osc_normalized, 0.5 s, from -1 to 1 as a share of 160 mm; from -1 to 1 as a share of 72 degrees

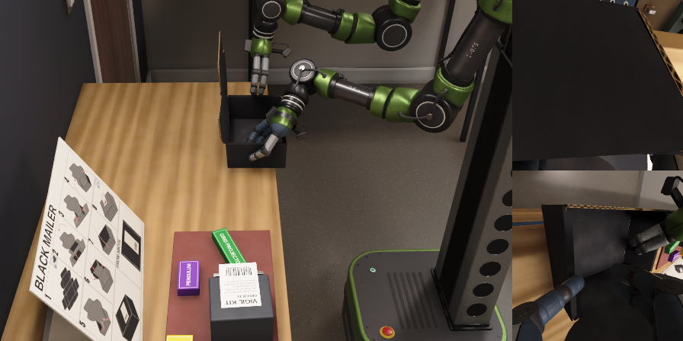R 570 -117 1007, 13 62 -77, -13 79 61, 30, tips 0 -24 146, 12 23 147, -12 23 147. L 585 85 941, 64 14 -76, -9 99 11, 19, tips 0 19 143, 12 -20 145, -12 -15 144. Base. Camera 640 1461 1974, -4 -78 -62, -100 4 1

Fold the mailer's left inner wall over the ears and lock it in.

[-0.002, -0.001, 0.001, 0.000, 0.000, 0.000, 0.10, 0.000, 0.000, 0.000, 0.000, 0.000, 0.000, 0.000, 0.000, 0.000, 0.000, 0.013, -0.001, -0.025, 0.000, -0.023, 0.96, 0.000, -0.016, -0.011, 0.000, 0.026, -0.007, 0.000, 0.027, -0.013, 0.000, 0.000, 0.000]
